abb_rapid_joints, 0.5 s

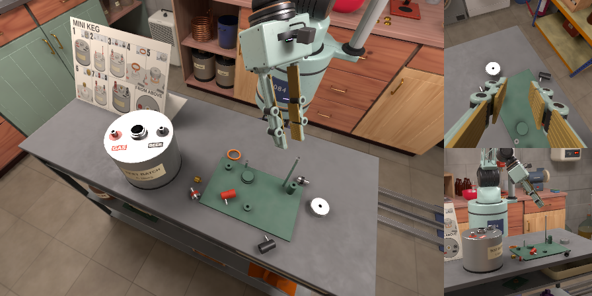R joints 10 18 142 90 30 30, 597 71 264, 38 45 -81, 81 -59 5, 41. Torso joints 153. Camera 960 50 671, -53 -22 -82, -40 92 1
MoveAbsJ [10.3,18.0,142.2,90.1,30.4,30.2], vmax, fine, tool0;
g_MoveTo 40.6;
Set_torso [152.9];

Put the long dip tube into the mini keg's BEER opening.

MoveAbsJ [7.5,20.7,140.9,82.1,30.4,35.2], vmax, fine, tool0;
